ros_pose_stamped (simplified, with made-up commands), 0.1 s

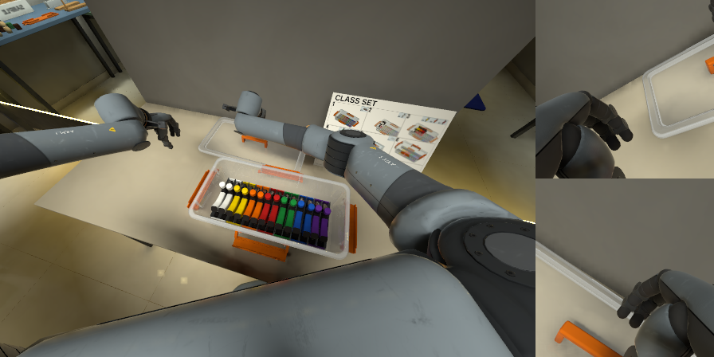R 759 -84 111, 6 9 -99, 87 -49 1, 48, tips 17 14 124, 26 79 125, 6 79 124, -13 40 67. L 671 226 186, 2 0 -100, -98 21 -2, 44, tips 17 -17 123, 26 -77 125, 6 -77 124, -13 -40 66. Base. Camera 120 -15 659, 55 -11 -83, -20 -98 0
right_pose: {position: {x: 0.7588, y: -0.0838, z: 0.1106}, orientation: {x: -0.862, y: -0.505, z: -0.048, w: 0.025}}
right_gripper: {position: 0.0481}
right_thumb: {thumb_x: 0.0168, thumb_y: 0.0143, thumb_z: 0.1235}
right_index: {index_x: 0.0265, index_y: 0.0790, index_z: 0.1246}
right_middle: {middle_x: 0.0056, middle_y: 0.0787, middle_z: 0.1244}
right_ring: {ring_x: -0.0131, ring_y: 0.0404, ring_z: 0.0670}
left_pose: {position: {x: 0.6708, y: 0.2256, z: 0.1863}, orientation: {x: -0.627, y: 0.779, z: -0.005, w: 0.008}}
left_gripper: {position: 0.0441}
left_thumb: {thumb_x: 0.0167, thumb_y: -0.0166, thumb_z: 0.1232}
left_index: {index_x: 0.0263, index_y: -0.0768, index_z: 0.1248}
left_middle: {middle_x: 0.0056, middle_y: -0.0775, middle_z: 0.1242}
left_ring: {ring_x: -0.0131, ring_y: -0.0403, ring_z: 0.0664}
base: {forward: 0.0000, left: 0.0000, turn_left: 0.000}

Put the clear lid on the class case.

right_pose: {position: {x: 0.7599, y: -0.0839, z: 0.1034}, orientation: {x: -0.861, y: -0.505, z: -0.048, w: 0.025}}
right_gripper: {position: 0.0435}
right_thumb: {thumb_x: 0.0168, thumb_y: 0.0183, thumb_z: 0.1235}
right_index: {index_x: 0.0265, index_y: 0.0760, index_z: 0.1246}
right_middle: {middle_x: 0.0056, middle_y: 0.0758, middle_z: 0.1244}
right_ring: {ring_x: -0.0131, ring_y: 0.0402, ring_z: 0.0675}
left_pose: {position: {x: 0.6707, y: 0.2256, z: 0.1860}, orientation: {x: -0.627, y: 0.779, z: -0.006, w: 0.008}}
left_gripper: {position: 0.0442}
left_thumb: {thumb_x: 0.0168, thumb_y: -0.0174, thumb_z: 0.1232}
left_index: {index_x: 0.0261, index_y: -0.0770, index_z: 0.1248}
left_middle: {middle_x: 0.0056, middle_y: -0.0771, middle_z: 0.1240}
left_ring: {ring_x: -0.0133, ring_y: -0.0401, ring_z: 0.0657}
